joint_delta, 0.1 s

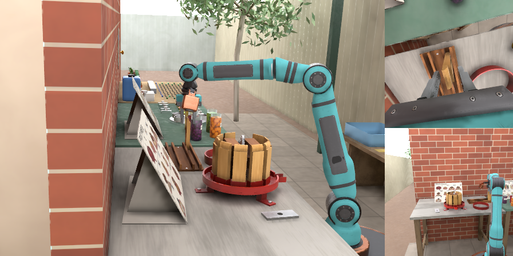R joints 23 12 84 0 85 -109, 722 -284 140, 0 0 -100, -100 8 0, 42. Camera 1168 1720 594, -22 -95 -23, -98 22 4

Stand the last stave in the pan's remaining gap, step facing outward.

R500501506500494500460
